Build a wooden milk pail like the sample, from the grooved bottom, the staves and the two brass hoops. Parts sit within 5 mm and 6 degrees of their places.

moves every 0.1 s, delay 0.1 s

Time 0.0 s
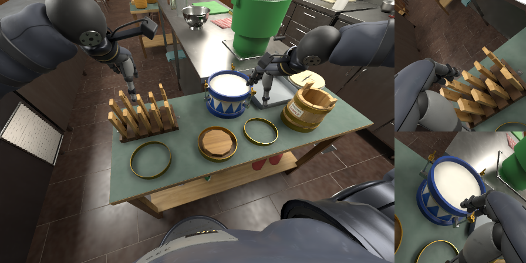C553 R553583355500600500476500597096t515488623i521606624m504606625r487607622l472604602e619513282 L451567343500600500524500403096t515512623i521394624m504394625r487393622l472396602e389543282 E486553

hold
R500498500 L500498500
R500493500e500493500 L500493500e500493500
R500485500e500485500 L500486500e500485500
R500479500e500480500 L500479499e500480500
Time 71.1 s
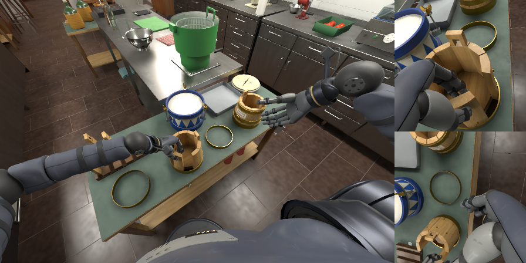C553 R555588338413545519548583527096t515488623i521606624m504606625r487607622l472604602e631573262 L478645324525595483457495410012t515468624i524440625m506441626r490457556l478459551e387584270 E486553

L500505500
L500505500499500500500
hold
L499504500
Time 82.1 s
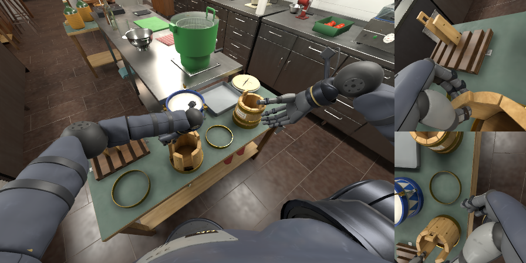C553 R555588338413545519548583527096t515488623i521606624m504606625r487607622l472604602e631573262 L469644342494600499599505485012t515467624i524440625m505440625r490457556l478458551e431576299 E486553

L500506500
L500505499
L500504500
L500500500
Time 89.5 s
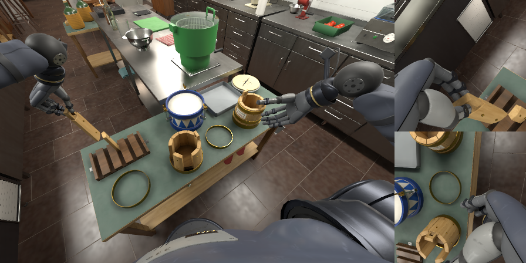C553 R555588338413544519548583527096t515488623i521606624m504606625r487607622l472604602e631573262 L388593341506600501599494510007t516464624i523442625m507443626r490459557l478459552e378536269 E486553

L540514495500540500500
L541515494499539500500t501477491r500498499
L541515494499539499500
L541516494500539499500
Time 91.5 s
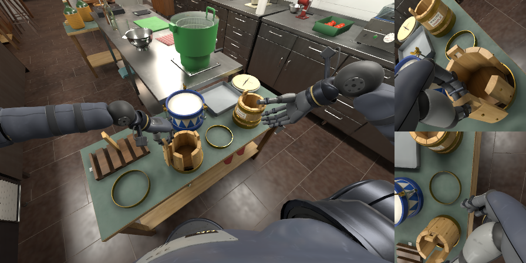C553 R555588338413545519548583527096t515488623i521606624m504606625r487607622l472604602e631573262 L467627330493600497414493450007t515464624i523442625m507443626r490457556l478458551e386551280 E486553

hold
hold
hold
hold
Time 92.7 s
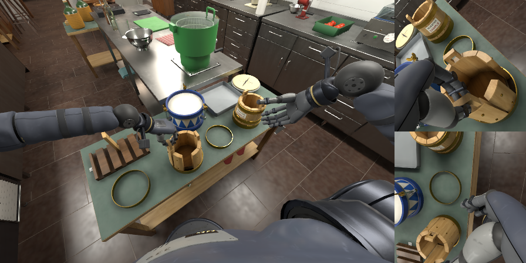C553 R555588338413545519548583527096t515488623i521606624m504606625r487607622l472604602e631573262 L471629331497600499412497453007t515464624i523442625m507443626r490457556l478458551e387554281 E486553

L501505500
L500506500
L500505500500500501500
L500505500
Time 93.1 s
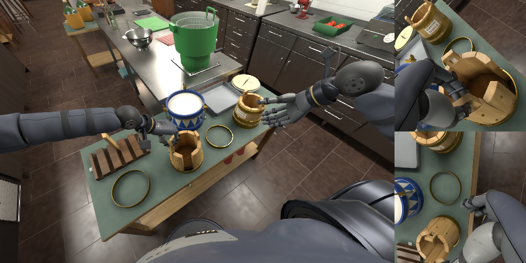C553 R555588338413545519548583527096t515488623i521606624m504606625r487607622l472604602e631573262 L471631331498600498412497453007t515464624i523442625m507443626r490457556l478458551e388555282 E486553

L501505500499500501500e503498503
L501506500
L501505501
L500505500500500501500
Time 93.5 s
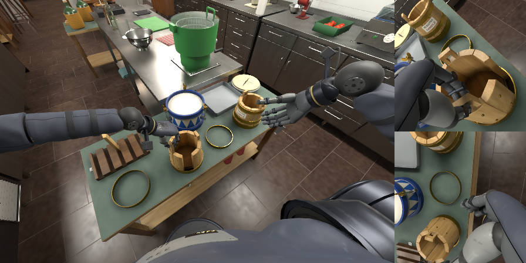C553 R555588338413545519548583527096t515488623i521606624m504606625r487607622l472604602e631573262 L472634331497600497412496453007t515464624i523442625m507443626r490457556l478458551e389556283 E486553

L500505500
L500504500
hold
L500502499
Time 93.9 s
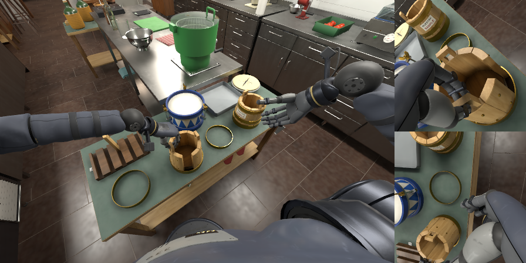C553 R555588338413545519548583527096t515488623i521606624m504606625r487607622l472604602e631573262 L472635332496600498412495453006t515464624i523442625m507443626r490457556l478458551e390556283 E486553

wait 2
L500501500t500488497i499506498m499506498
L500500500t501500500i500501500m500501500
Lt500501500i500498500m500498500
L499499499t500502500i500497500m500497500
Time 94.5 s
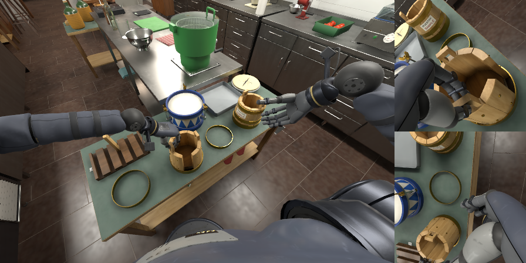C553 R555588338413545519548583527096t515488623i521606624m504606625r487607622l472604602e631573262 L472635332496600498412495453009t515466625i524442626m507442626r490457556l478458551e390556283 E486553

L499493499t500503500i500496500m500496500
L499486500t500507499i500493500m500492499r500501502l500501501
L495481501t500508499i500493500m500492499r500503503l500500503
L488480503501500499500r500502506l500501503
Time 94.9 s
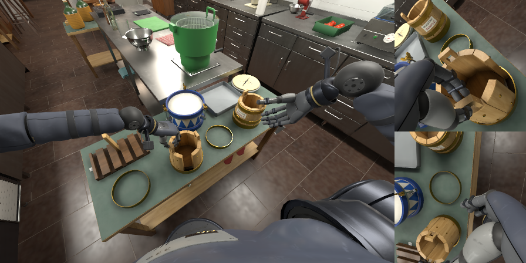C553 R555588338413545519548583527096t515488623i521606624m504606625r487607622l472604602e631573262 L471631332496600498412495453020t515470625i524436626m507436625r490458557l478459552e388554282 E486553

L474488506t500503500r500501504l501502506
L459497510501498499500i500499500e480502479
L447503513501497498500r500500502l500500503e478505475
L441504514501498498500r500500502l500500502e478509472
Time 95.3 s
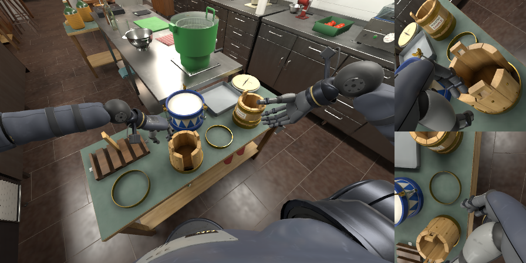C553 R555588338413544519548583527096t515488623i521606624m504606625r487607622l472604602e631573262 L458628335497600499412497452028t515475624i524432626m507432625r490459562l479461557e380554274 E486553

L440504514501498498500r500500502e482511475
L440504515501498498500r500500502e486511478
L440504515501498498500r500500502e489511481
L440504515501498498500r500500502l500500501e493510487
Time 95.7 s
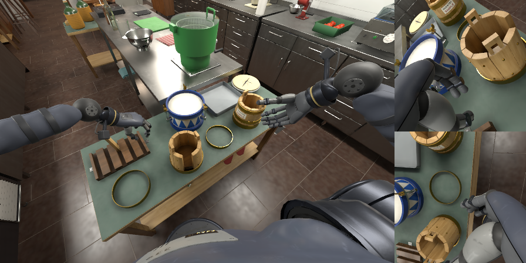C553 R555588338413545519548583527096t515488623i521606624m504606625r487607622l472604602e631573262 L433629342501600500414501449028t515475624i524432626m507432625r490460564l478461559e374559264 E486553

L440504514501498499500
L440504515501498499500
L441504515502498498500
L443506514502498498500
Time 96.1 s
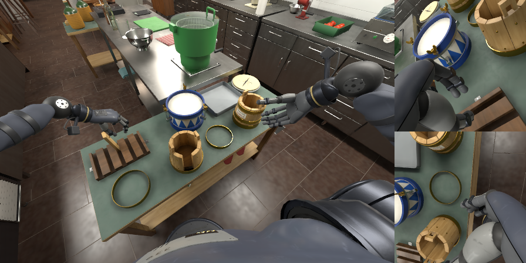C553 R555588338413545519548583527096t515488623i521606624m504606625r487607622l472604602e631573262 L407631348504600502416504446028t515475624i524432626m507432625r490459566l478461560e373564262 E486553

L450513512501498499500e510510512
L461521510500498500500
L477527506
L490530502
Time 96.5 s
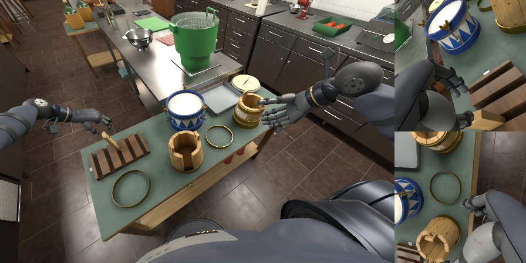C553 R555588338413545519548583527096t515488623i521606624m504606625r487607622l472604602e632573262 L387638353506600503417507444028t515475624i524432626m507432625r490459566l478461560e379570268 E486553

L497525501
L499517500
L500508500501500500500
hold
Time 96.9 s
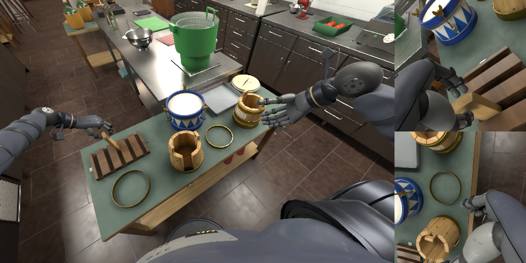C553 R555588338413545519548583527096t515488623i521606624m504606625r487607622l472604602e631573262 L386647353506600503417507444028t515475624i524432626m507432625r490459566l478461560e382575270 E486553

hold
hold
Lt500495500i500506500m500505500
hold
Li500506500m500505500
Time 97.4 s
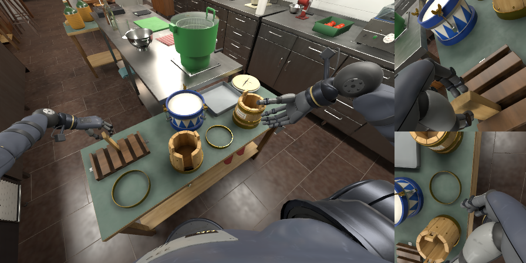C553 R555588338413545519548583527096t515488623i521606624m504606625r487607622l472604602e631573262 L386647353506600504417507444024t515473624i524435626m507434625r490459566l478461560e382575270 E486553

Lt500496500i500506500m500505500
Lt500496500i500506500m500505500
Lt500499500i500504500m500505500
Lt500501500i500500499m500503500
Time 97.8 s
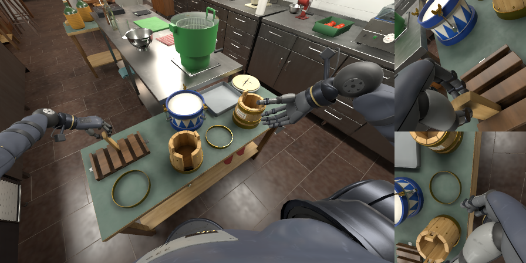C553 R555588338413545519548583527096t515488623i521606624m504606625r487607622l472604602e631573262 L386647353506600504417507444015t515470625i524441626m507440625r490459566l478461560e382575270 E486553

Lt501490497i499506498m500503498r500500499l501500499
Lt502480494i498509497m499506497r500500497l501500497
Lt502474491i498512496m499509495
L500496500t502476492r500500497
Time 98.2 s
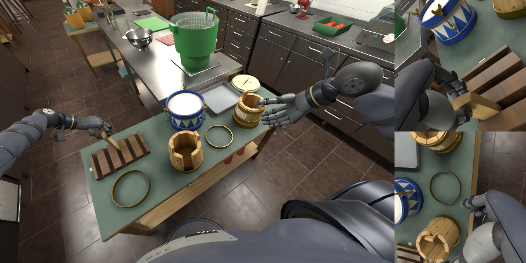C553 R555588338413545519548583527096t515488623i521606624m504606625r487607622l472604602e631573262 L386647353506600504417507444012t515468624i524441626m506441625r490460563l479461557e382575270 E486553

L500488500i498513495m499510495r500500497l501500498
L500473500l501500498
L500457499r500500497l500500498e485476490
L503446499500501500500r500500497l500500498e485470490
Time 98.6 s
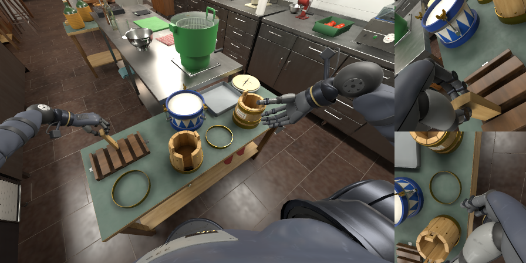C553 R555588338413545519548583527096t515488623i521606624m504606625r487607622l472604602e632573262 L386637353506600504417507444012t514468624i524442626m505441625r490460560l479460555e378569267 E486553

L509443497500504500500e487469491
L523450493500512500500t503477491r500499498l500499498
L540463487499522500500
L553475484499529500500
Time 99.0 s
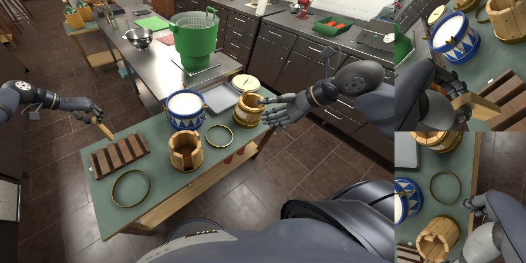C553 R555587338413545519548583527096t515488623i521606624m504606625r487607622l472604602e632573262 L396615350506600503409507460012t514468624i524442626m505441625r491459558l479460553e374558265 E486553

L558482482500532499500r499499499l500499498
L561486481500533499500e511494517
L561486481499533500500e515493521
L562485481499533500500r500499499e519494525
